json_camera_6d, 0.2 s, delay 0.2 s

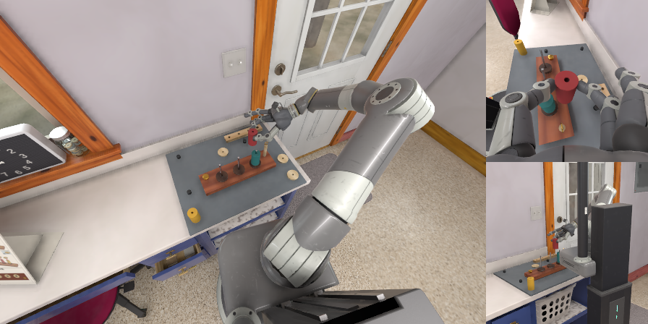R 57 -137 886, -84 43 32, -21 -81 55, 36, tips 0 -32 175, 30 95 176, 0 27 177, -30 97 176. Base. Head -15 56. Camera 1661, 0 -57 -83
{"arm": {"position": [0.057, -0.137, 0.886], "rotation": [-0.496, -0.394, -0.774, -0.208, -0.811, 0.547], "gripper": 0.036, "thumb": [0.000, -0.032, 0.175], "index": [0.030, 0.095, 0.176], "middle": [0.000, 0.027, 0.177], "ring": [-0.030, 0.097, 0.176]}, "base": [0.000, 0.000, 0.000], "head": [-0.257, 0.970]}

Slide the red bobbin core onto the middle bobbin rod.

{"arm": {"position": [-0.005, -0.094, 0.826], "rotation": [-0.472, -0.347, -0.811, -0.337, -0.779, 0.529], "gripper": 0.021, "thumb": [0.000, -0.011, 0.169], "index": [0.030, 0.095, 0.176], "middle": [0.000, -0.004, 0.165], "ring": [-0.030, 0.097, 0.176]}, "base": [0.000, 0.000, 0.000], "head": [-0.255, 0.970]}
